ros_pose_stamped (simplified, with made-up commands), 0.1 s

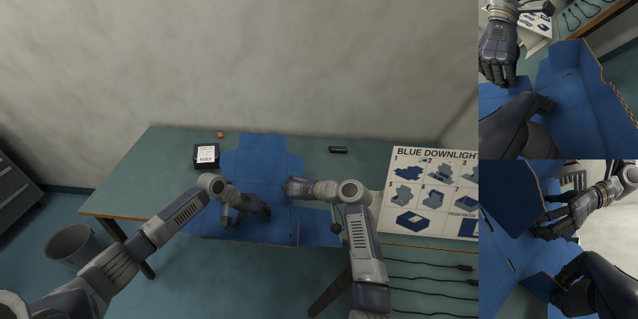R 606 -130 76, 69 8 -72, -6 100 5, 0, tips 15 40 124, 21 54 125, 5 54 126, -12 48 122, -27 50 109. L 502 9 14, 2 -4 -100, -26 96 -4, 96, tips 15 16 120, 21 -107 124, 4 -107 125, -12 -108 121, -28 -106 101. Base. Camera 114 10 645, 75 8 -66, 11 -99 0
right_pose: {position: {x: 0.6059, y: -0.1305, z: 0.0758}, orientation: {x: -0.019, y: 0.926, z: 0.035, w: 0.376}}
right_gripper: {position: 0.0000}
right_thumb: {thumb_x: 0.0146, thumb_y: 0.0400, thumb_z: 0.1240}
right_index: {index_x: 0.0214, index_y: 0.0535, index_z: 0.1254}
right_middle: {middle_x: 0.0046, middle_y: 0.0535, middle_z: 0.1258}
right_ring: {ring_x: -0.0124, ring_y: 0.0482, ring_z: 0.1221}
right_little: {little_x: -0.0273, little_y: 0.0502, little_z: 0.1091}
left_pose: {position: {x: 0.5015, y: 0.0089, z: 0.0138}, orientation: {x: -0.132, y: 0.991, z: -0.021, w: 0.006}}
left_gripper: {position: 0.0960}
left_thumb: {thumb_x: 0.0148, thumb_y: 0.0162, thumb_z: 0.1201}
left_index: {index_x: 0.0208, index_y: -0.1072, index_z: 0.1237}
left_middle: {middle_x: 0.0040, middle_y: -0.1071, middle_z: 0.1249}
left_ring: {ring_x: -0.0125, ring_y: -0.1079, ring_z: 0.1208}
left_little: {little_x: -0.0280, little_y: -0.1056, little_z: 0.1013}
base: {forward: 0.0000, left: 0.0000, turn_left: 0.000}

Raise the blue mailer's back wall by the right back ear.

right_pose: {position: {x: 0.5848, y: -0.1265, z: 0.0766}, orientation: {x: -0.020, y: 0.927, z: 0.035, w: 0.373}}
right_thumb: {thumb_x: 0.0169, thumb_y: 0.0533, thumb_z: 0.1193}
right_index: {index_x: 0.0206, index_y: 0.0460, index_z: 0.1225}
right_middle: {middle_x: 0.0047, middle_y: 0.0485, middle_z: 0.1236}
right_ring: {ring_x: -0.0124, ring_y: 0.0488, ring_z: 0.1220}
right_little: {little_x: -0.0272, little_y: 0.0508, little_z: 0.1091}
left_pose: {position: {x: 0.5014, y: 0.0103, z: 0.0027}, orientation: {x: -0.133, y: 0.991, z: 0.000, w: -0.001}}
left_thumb: {thumb_x: 0.0150, thumb_y: 0.0165, thumb_z: 0.1198}
left_index: {index_x: 0.0208, index_y: -0.1076, index_z: 0.1229}
left_middle: {middle_x: 0.0010, middle_y: -0.1102, middle_z: 0.1258}
left_ring: {ring_x: -0.0125, ring_y: -0.1077, ring_z: 0.1209}
left_little: {little_x: -0.0279, little_y: -0.1064, little_z: 0.1010}
base: {forward: -0.0001, left: 0.0000, turn_left: 0.000}
